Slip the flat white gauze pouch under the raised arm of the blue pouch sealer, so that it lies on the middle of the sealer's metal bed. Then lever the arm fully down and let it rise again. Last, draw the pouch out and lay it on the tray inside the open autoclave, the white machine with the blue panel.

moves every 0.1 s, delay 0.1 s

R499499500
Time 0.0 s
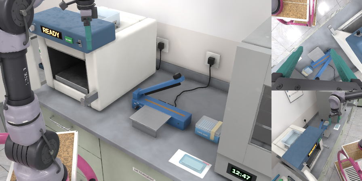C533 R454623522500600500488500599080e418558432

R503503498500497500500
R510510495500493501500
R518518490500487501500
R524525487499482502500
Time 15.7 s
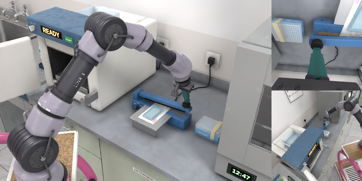C533 R559705536524592530422500562000e476590475

R498514499
R498513500
R497513500
R497513500
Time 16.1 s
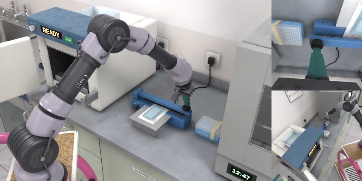C533 R560709535524592530422500562000e478592475

R497512500
R497513500
hold
hold
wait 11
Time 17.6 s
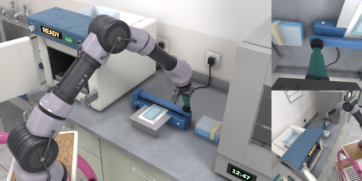C533 R560709535525592530422501562000e478592475

hold
R496500501
R494487503
R491469505
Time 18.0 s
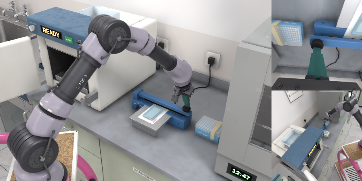C533 R560709535524592530422500562000e478592475

R489460507
R485457510
R484458511
R481459513
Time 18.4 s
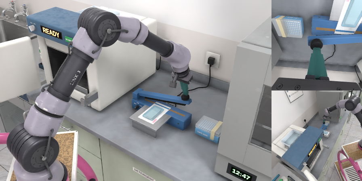C533 R556691538524592529422501562000e469585474

R480461514
R480466514
R482472512
R484477510e485493501
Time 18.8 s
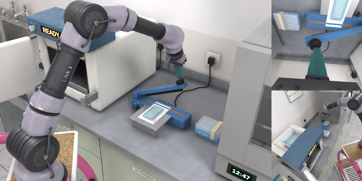C533 R549674544524593529422501562000e460579472

R483481506501500500500
R475491497503504498500
R467501489506508495500
R466514486508511492500
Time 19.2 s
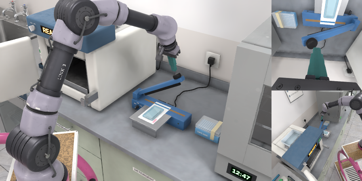C533 R541667546525592531423500564000e453574470

R470526484510512490500
R471534483511509489500
R473537482511505488500
R475534483509499488500
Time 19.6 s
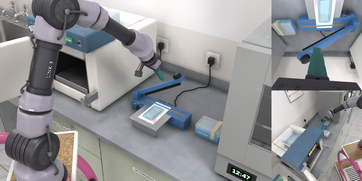C533 R528677539542582538434500575000e441568464

R478530485508495489500e518501488
R479529487508491491500e525504492
R477530488509488491500
R477527489510489492500
